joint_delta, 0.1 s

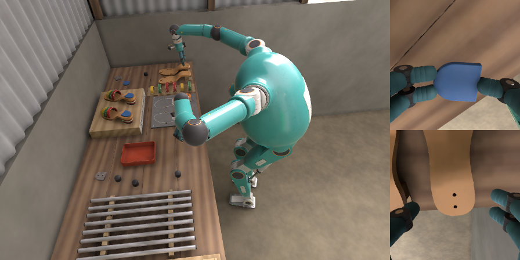R joints 99 65 -71 45 -90 98 -107, 598 -465 93, -15 -5 -99, 32 -95 0, 82, tips 0 -51 145, 12 49 147, -12 48 147. L joints 101 90 -82 135 -88 75 -48, 369 254 70, -2 -1 -100, -44 -90 2, 41, tips 0 31 130, 12 -26 130, -12 -26 131. Torso joints 403. Base. Camera 75 1050 956, 21 -68 -71, -97 -25 -4

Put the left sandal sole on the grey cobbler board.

R500501500503500499503501t500501499i500500500m500500500 L526531525489549536507485t500492497i500507498m500507498 B500500500
